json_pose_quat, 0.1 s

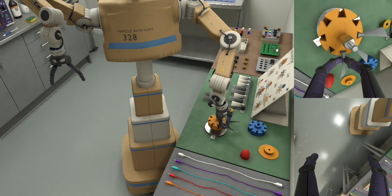R 272 -386 1167, 0 0 -100, 0 100 0, 126, tips 0 -74 146, 0 74 147. L 407 382 852, 0 29 -96, -59 77 23, 0, tips 0 7 145, 0 -7 146. Base. Camera 1265 -62 1809, -77 4 -63, 11 99 -8
{"right": {"position": [0.272, -0.386, 1.167], "rotation": [0.001, 0.000, -1.000, -0.001], "gripper": 0.126, "thumb": [0.000, -0.074, 0.146], "index": [0.000, 0.074, 0.147]}, "left": {"position": [0.407, 0.382, 0.852], "rotation": [0.048, -0.309, 0.940, 0.139], "gripper": 0.000, "thumb": [0.000, 0.007, 0.145], "index": [0.000, -0.007, 0.146]}, "base": [0.000, 0.000, 0.000]}

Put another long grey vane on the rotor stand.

{"right": {"position": [0.272, -0.385, 1.167]}, "left": {"position": [0.407, 0.382, 0.847], "thumb": [0.000, -0.015, 0.132], "index": [0.000, 0.027, 0.123]}}
